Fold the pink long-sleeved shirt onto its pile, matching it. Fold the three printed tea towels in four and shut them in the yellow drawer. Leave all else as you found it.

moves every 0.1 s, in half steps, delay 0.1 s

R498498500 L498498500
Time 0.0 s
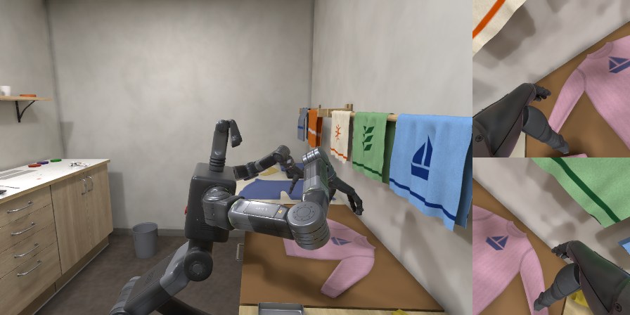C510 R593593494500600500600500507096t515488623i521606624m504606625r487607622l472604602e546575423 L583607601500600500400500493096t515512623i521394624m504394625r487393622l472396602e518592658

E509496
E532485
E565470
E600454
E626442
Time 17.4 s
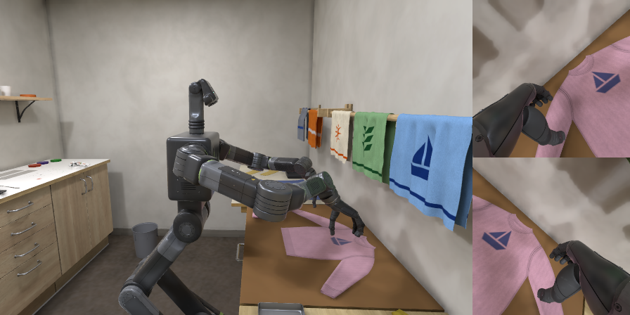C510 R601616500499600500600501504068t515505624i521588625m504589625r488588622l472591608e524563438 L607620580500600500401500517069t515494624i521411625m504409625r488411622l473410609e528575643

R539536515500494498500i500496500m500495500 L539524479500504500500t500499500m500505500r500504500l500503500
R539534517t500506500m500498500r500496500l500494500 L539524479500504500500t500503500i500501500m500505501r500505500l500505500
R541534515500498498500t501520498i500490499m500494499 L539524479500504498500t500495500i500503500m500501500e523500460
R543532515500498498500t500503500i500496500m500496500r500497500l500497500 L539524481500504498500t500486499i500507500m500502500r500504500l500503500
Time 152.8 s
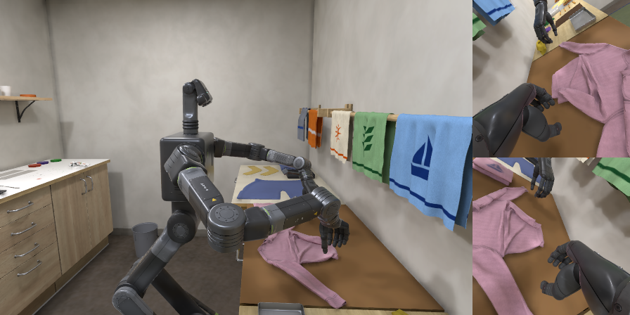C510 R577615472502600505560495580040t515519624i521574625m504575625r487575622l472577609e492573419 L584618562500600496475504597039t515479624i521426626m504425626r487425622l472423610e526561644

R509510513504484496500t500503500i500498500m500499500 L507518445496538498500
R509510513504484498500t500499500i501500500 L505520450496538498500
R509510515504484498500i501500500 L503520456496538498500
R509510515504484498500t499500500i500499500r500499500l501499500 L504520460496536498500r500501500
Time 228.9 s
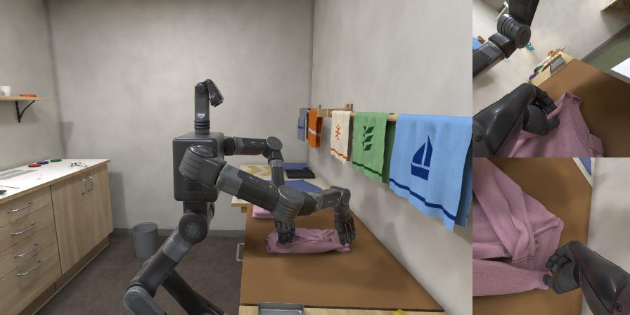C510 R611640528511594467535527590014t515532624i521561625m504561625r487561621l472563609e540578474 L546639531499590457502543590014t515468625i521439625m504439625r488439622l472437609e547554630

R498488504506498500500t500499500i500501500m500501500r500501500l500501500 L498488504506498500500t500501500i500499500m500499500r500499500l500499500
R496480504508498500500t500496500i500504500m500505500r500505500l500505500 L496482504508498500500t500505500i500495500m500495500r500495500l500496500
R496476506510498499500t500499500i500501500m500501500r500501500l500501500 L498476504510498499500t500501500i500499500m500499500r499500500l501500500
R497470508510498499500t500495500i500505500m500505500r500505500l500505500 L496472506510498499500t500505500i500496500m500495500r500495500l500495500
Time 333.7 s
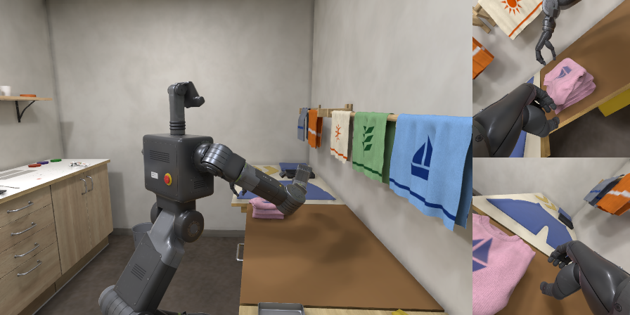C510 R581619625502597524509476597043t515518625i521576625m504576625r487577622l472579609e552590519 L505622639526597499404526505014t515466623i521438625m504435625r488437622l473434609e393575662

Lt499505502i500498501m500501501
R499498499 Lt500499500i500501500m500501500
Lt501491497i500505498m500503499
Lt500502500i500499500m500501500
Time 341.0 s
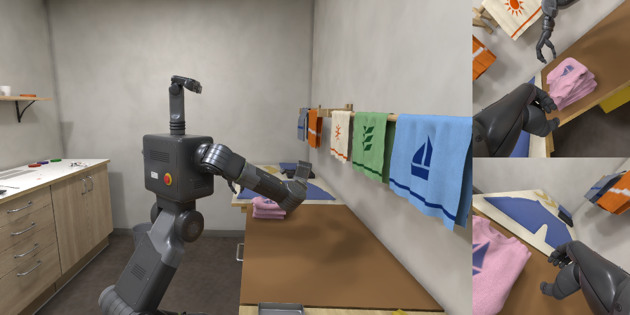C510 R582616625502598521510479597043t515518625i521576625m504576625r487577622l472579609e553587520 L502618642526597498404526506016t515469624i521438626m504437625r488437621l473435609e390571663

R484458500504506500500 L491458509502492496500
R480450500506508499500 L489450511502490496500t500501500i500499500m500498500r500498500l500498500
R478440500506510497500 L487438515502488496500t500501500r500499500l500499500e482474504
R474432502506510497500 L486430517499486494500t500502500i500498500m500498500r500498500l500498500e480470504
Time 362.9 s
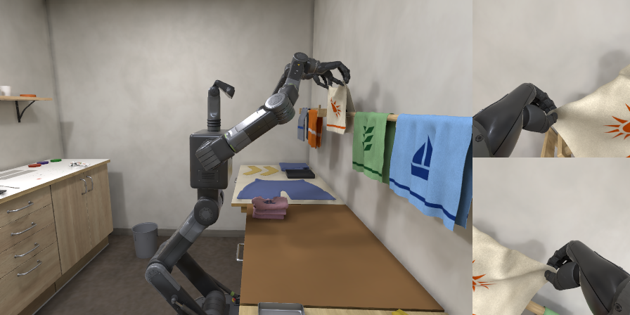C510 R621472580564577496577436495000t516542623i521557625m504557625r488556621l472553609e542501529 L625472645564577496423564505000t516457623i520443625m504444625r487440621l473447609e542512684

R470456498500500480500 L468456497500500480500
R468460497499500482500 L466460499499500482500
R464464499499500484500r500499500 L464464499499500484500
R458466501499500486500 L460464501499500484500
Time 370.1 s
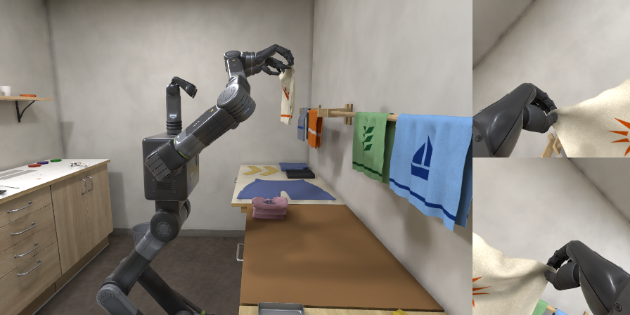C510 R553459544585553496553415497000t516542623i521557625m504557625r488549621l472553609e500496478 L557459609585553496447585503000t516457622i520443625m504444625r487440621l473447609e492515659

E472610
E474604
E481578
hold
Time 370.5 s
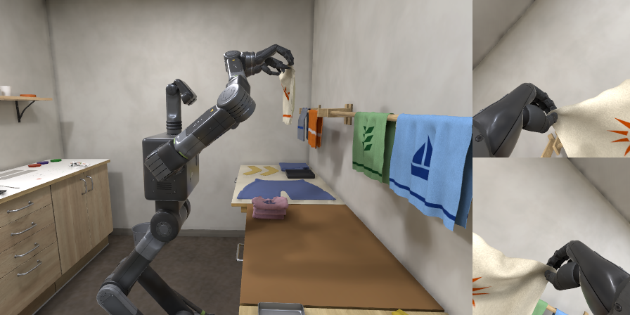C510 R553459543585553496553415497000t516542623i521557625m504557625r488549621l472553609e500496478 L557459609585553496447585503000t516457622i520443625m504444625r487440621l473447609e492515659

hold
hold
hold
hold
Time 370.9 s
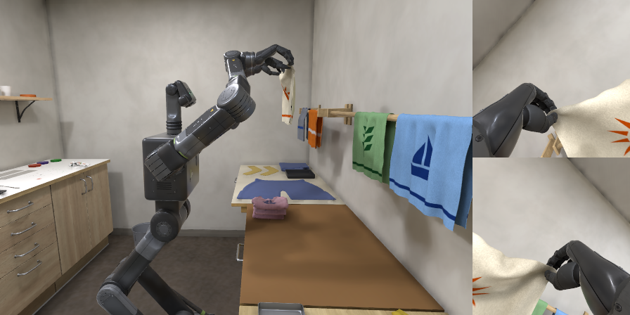C510 R553459543585553496553415497000t516542623i521557625m504557625r488549621l472553609e500496478 L557459609585553496447585503000t516457622i520443625m504444625r487440621l473447609e492515659

hold
hold
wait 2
R504510494500500502500 L504508494500500502500
R509522489500500504500 L509522489500500504500
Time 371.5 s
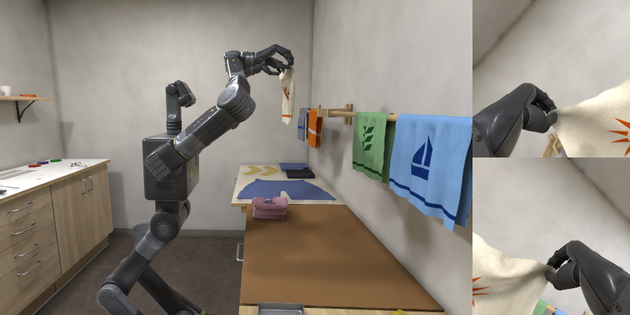C510 R553459543585553496553415497000t516542623i521557625m504557625r488549621l472553609e500496478 L557459609585553496447585503000t516457622i520443625m504444625r487440621l473447609e492515659

R515538483500500506500 L517538483500500506500
R519546479500500508500 L521546481500500508500
R525556476501500510500 L525556476501500510500
R529564474501500512500 L529564474501500512500
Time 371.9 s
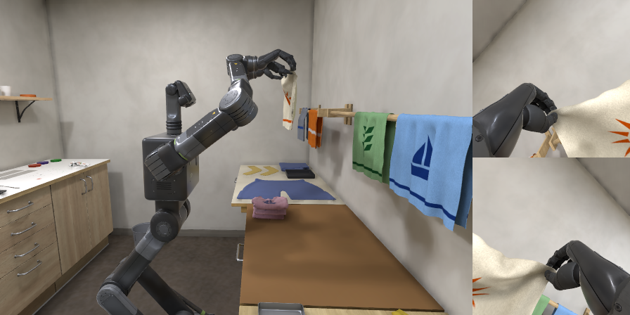C510 R556465541583556496556417497000t516542623i521557625m504557625r488549621l472553609e502500476 L559465607583556496444583503000t516457622i520443625m504444625r487440621l473447609e493518659

R531574474501500514500e516538471 L533572474501500514500
R534580472501502514500 L534578472501500514500
R534582472501502514500 L534582472501502514500
R536584472501500514500 L536584472501502514500e510528501
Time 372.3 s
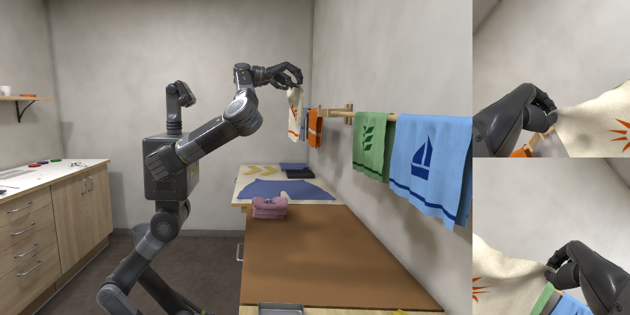C510 R562479537578563496562422497000t516542623i521557625m504557625r488549621l472553609e506507470 L566479603578563496437578503000t516457622i520443625m504444625r487440621l473447609e496523659

R534584472501500514500 L537582474501500514500e510524499
R534586472501500516500 L535584474501500514500
R532586472501500516500 L534584472501500514500
R535584474501500516500 L535584474501500516500
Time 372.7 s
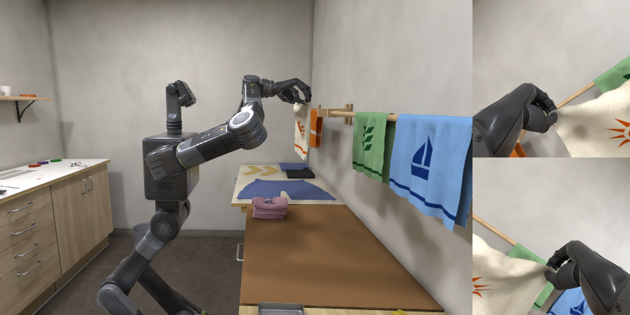C510 R569496532572570496570428496000t516542623i521557625m504557625r488549621l472553609e509517465 L573496598572570496430572504000t516457622i520443625m504444625r487440621l473447609e498528659

R535584476501500514500e507548478 L535584476501500514500
R535586478501502514500e505544480 L535586480501500514500
R533586478501502512500e503546478 L533586480501500512500
R533586478501500512500e503546482 L533584480503500512500
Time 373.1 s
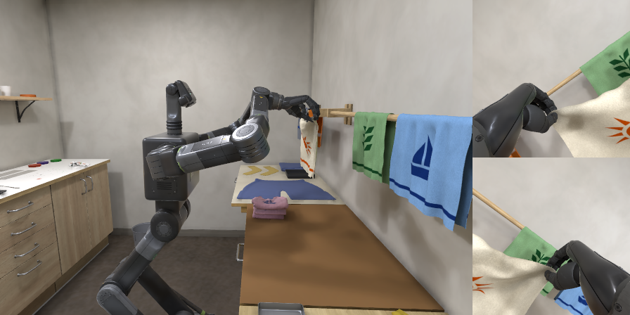C510 R576513528564576496576436496000t516542623i521557625m504557625r488549621l472553609e510526461 L580513594564576496424565504000t516457622i520443625m504444625r487440621l473447609e501534658

R533586478501500510500e503548480 L533586480503500512500
R533584478503500510500e501546482 L535584480501500510500e509518489
R533586480503500510500e499548484 L535588480501502510500e512532491
R533586480501500512500e499546488 L533586482501500510500e515534485
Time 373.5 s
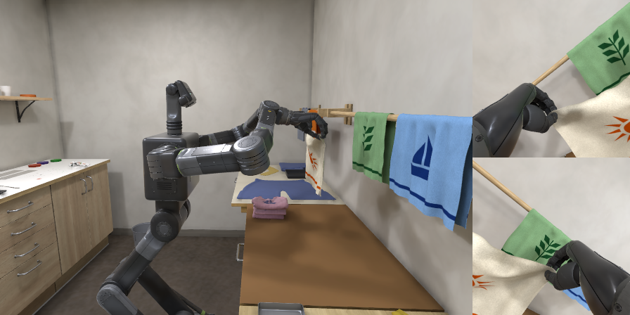C510 R582530524559581496581441495000t516542623i521557625m504557625r488549621l472553609e510535457 L586530590558581497419558505000t516457622i520443625m504444625r487440621l473447609e504539656

R533590480501500512500e499546490 L533590482501500512500e517538483
R533586482501500510500e497542490 L533586482501500510500
R533588482501500510500 L533586484501500510500
R531586484501500510500 L531586484501500510500
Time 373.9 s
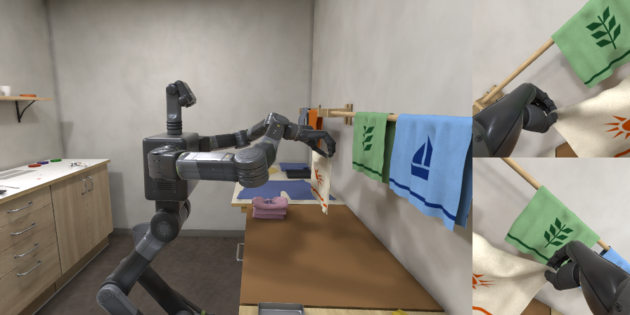C510 R589547521552585497585448495000t516542623i521556625m504557625r488549621l472553609e510544455 L593547587552585497415552505000t516457622i520443625m504444625r487440621l473447609e506545653

R529582484501500510500 L529582486501500510500
R527576486501500510500 L527578488501500510500
R525566488500500508500 L523566489500500508500
R519556491500500506500e500520504 L519556491500500506500
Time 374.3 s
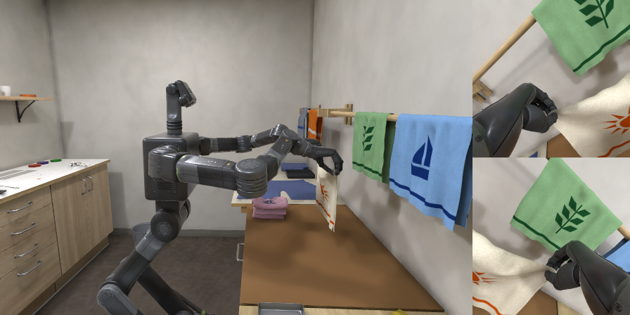C510 R595564518546589497589454495000t516542623i521556625m504557625r488549621l472553609e510552455 L599564584546589497411546505000t516457622i520443625m504444625r487440621l473447609e509552649

R516544493500500504500 L516544493500500504500
R510534495502500504500 L512534495500500504500
R506520498 L504518498
R500506498 L500506498
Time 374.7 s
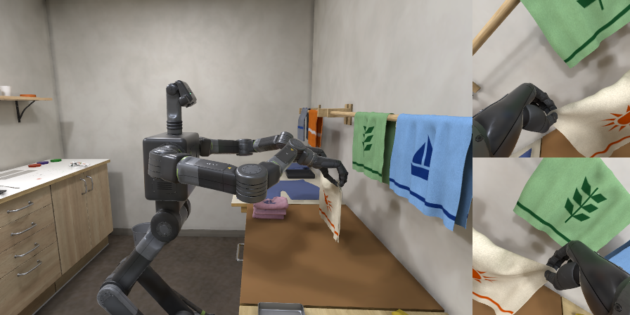C510 R599574517543590497590457494000t516542623i521556625m504557625r488549621l472553609e510555455 L603574583543590497410543505000t516457622i520443625m504444625r487440621l473447609e510556647

hold
hold
hold
hold
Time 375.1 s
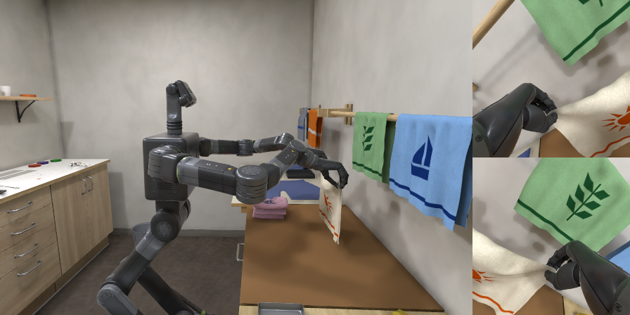C510 R599575517542591498590458494000t516542623i521556625m504557625r488549621l472553609e510556455 L603575583542591497410542506000t516457622i520443625m504444625r487440621l473447609e511556646

R500498500
hold
hold
hold
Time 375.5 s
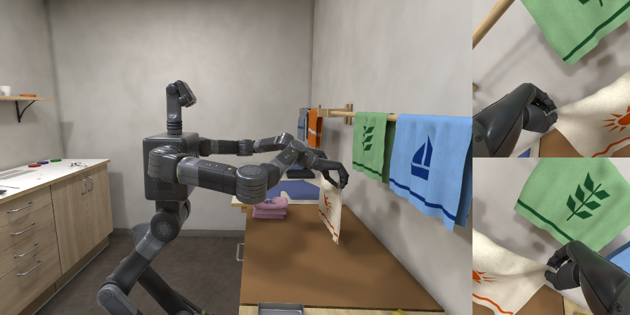C510 R599575517542591498590458494000t516542623i521556625m504557625r488549621l472553609e510556456 L603575583542591497410542506000t516457622i520443625m504444625r487440621l473447609e511556646

hold
hold
R496498498 L496498498
R492506498 L492506500
R486516499 L486516501
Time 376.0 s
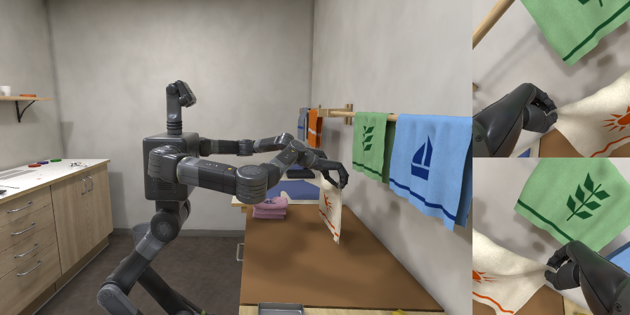C510 R599575517542591498590458494000t516542623i521556625m504557625r488549621l472553609e510556456 L603575583542591497410542506000t516457622i520443625m504444625r487440621l473447609e511556646

R480526499 L480526501e491506513
R474530500 L474530502
R466534498 L466534504
R458538500 L458538502500502500500
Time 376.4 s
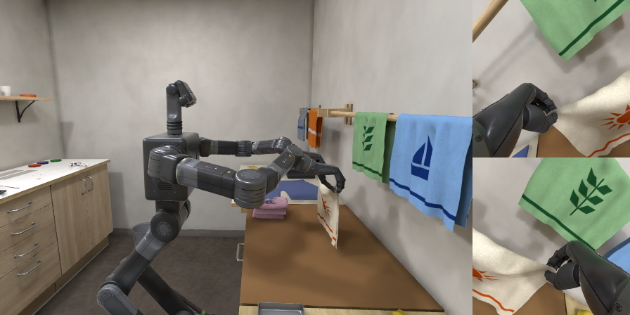C510 R596580517542591498590458494000t516542623i521556625m504557625r488549621l472553609e509559454 L599580584542591497410543505000t516457622i520443625m504444625r487440621l473447609e509557649

R448538503500498498500e485520479 L448540503500504500500
R440540504 L442538503500506498500
R436538502500496498500 L436538504500506498500
R434540502 L434538504500506498500
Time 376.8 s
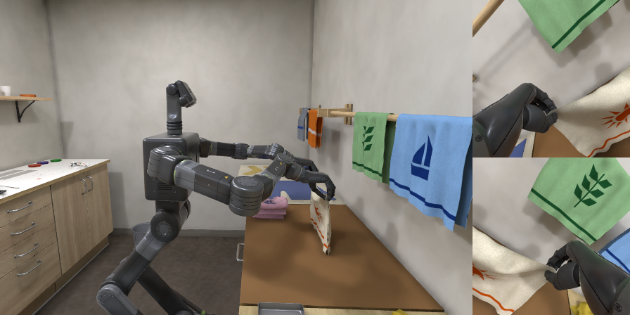C510 R586588517543590498590456495000t516542623i521556625m504557625r488549621l472553609e506563450 L590588584543590496410543508000t516457622i520443625m504444625r487440621l473447609e504562654

R436540502498498498500 L434540504500506498500
R436544504500498498500 L436542504
R436542504500498498500e479524483 L438542504500504498500e467514526
R436544504 L438542502500504498500
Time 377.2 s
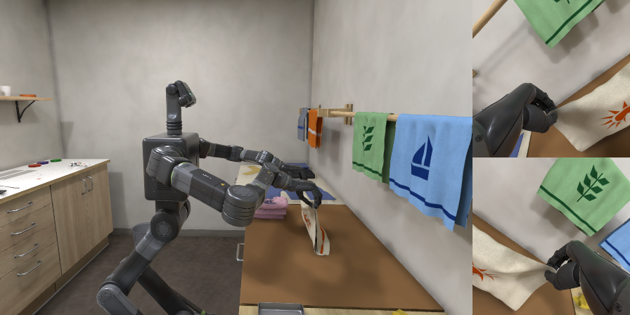C510 R574596518545589499589455497000t516542623i521556625m504557625r488549621l472553609e502569446 L578596585544590495411545511000t516457622i520443625m504444625r487440621l473447609e497566660

R438542502 L438544502500506498500
R438546504500498500500 L438546502
R440544502 L440546504500504500500
R440546504500498500500e479528491 L440546504
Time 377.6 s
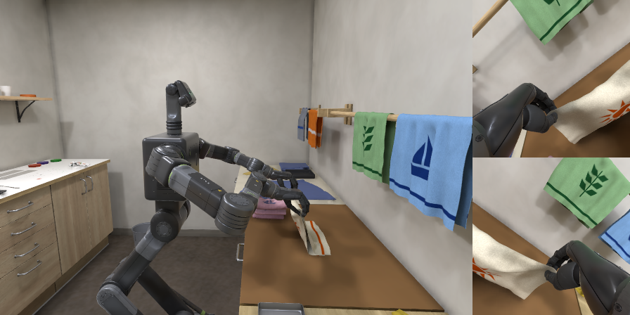C510 R562604519545589499589455498000t516542623i521556625m504557625r488549621l472553609e497574443 L566604586545589493412546513000t516457622i520443625m504444625r487440621l473447609e490569664

R440548504e482526493 L440548504500504500500
R440546504500498500500 L440546504
R440548502 L440548504500504500500
R442548501 L440548504
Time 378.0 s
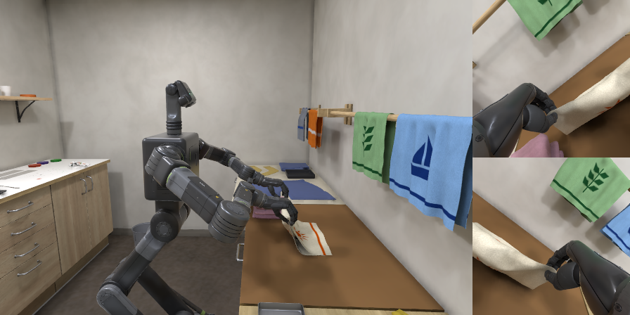C510 R551614519546589499589454499000t516542623i521556625m504557625r488549621l472553609e494580442 L555614586545589492412546515000t516457622i520443625m504444625r487440621l473447609e484573667

R442548503500498502500 L440548504502504502500e473510512
R442548503 L442548501502504504500e477508509
R442548503500498504500 L444548501502504504500e477508509
R444550501500500506500 L444550501500504506500
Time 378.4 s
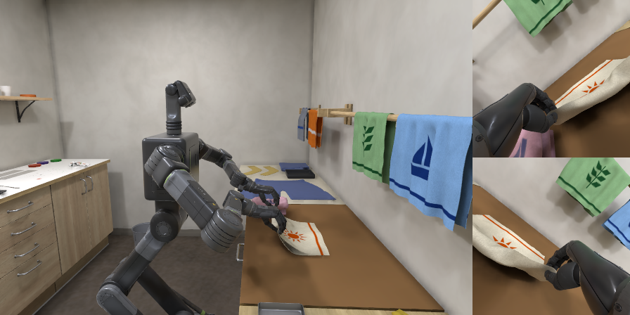C510 R540623520545589500589455500000t516542623i521556625m504557625r488549621l472553609e489586441 L544623587544590492412545517000t516457622i520443625m504444625r487440621l473447609e478575670

R444548503500498506500e480524501 L444548503500504506500
R446548503500498506500e482524501 L446546503500504506500
R448544503e482522501 L448544503500504506500
R452540501500498506500 L452538503502506506500
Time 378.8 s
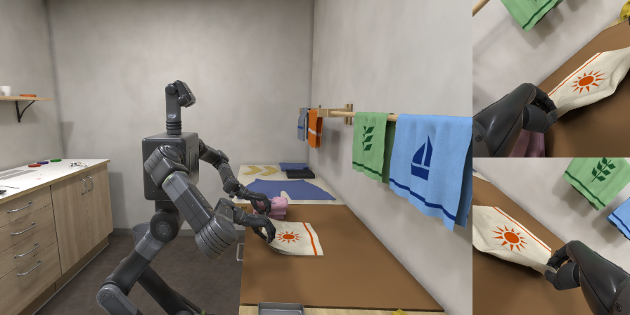C510 R530633521541591501591459501000t516542623i521556625m504557625r488549621l472553609e485591441 L533632588540591491411542520000t516457622i520443625m504444625r487440621l473447609e473577671

R458532502498498506500 L458532502502506504500
R464528500498498506500 L464528502502506504500
R470522502500498504500 L470524500500504504500
R476518499500498504500 L476518501500504504500
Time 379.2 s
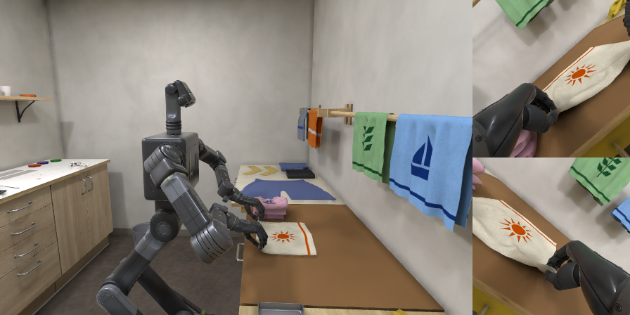C510 R522639521538592500592462502000t516542623i521556625m504557625r488549621l472553609e481595441 L526639588537592490411539524000t516457622i520443625m504444625r487440621l473447609e470578672

R486510501
L496502500
L500498498
hold
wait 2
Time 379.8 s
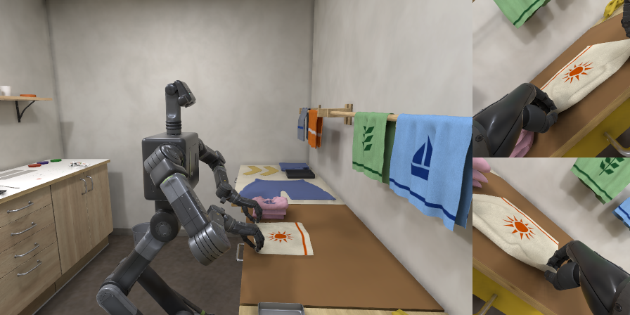C510 R519641521537593501593463502000t516542623i521556625m504557625r488549621l472553609e480596441 L523641588536593490411537525000t516457622i520443625m504444625r487440621l473447609e468578673

hold
R502500498 L504500498
R504500498
hold
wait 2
